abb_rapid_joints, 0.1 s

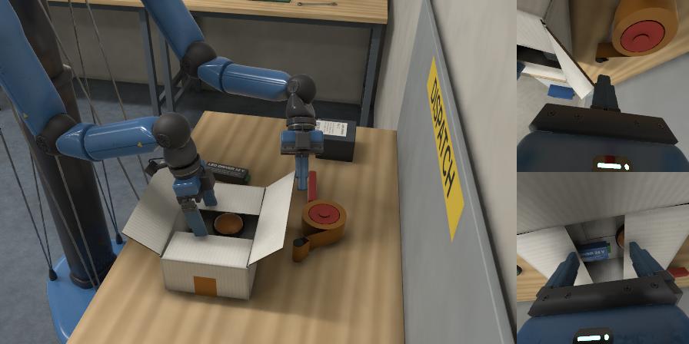R joints -10 13 98 3 -98 -14, 552 -122 107, 22 10 -97, -41 91 0, 92. L joints -5 33 65 35 -72 -56, 708 40 151, 37 -58 -73, 85 53 1, 0. Torso joints 773. Base. Camera 1090 -761 837, -43 68 -59, 85 53 0
T_ROB_R: MoveAbsJ [-9.6,13.3,98.1,3.5,-98.0,-13.6], vmax, fine, tool0;
T_ROB_R: g_MoveTo 91.7;
T_ROB_L: MoveAbsJ [-4.8,33.0,65.4,35.0,-72.3,-56.2], vmax, fine, tool0;
T_ROB_L: g_MoveTo 0.0;
Set_torso [773.0];
Set_base [0.0,0.0,0.0];

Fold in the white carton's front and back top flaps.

T_ROB_R: MoveAbsJ [-9.5,13.4,97.8,3.7,-97.7,-13.7], vmax, fine, tool0;
T_ROB_L: MoveAbsJ [-6.1,29.0,74.5,34.9,-77.4,-54.6], vmax, fine, tool0;
T_ROB_L: g_MoveTo 0.2;
Set_base [-0.1,0.1,0.0];
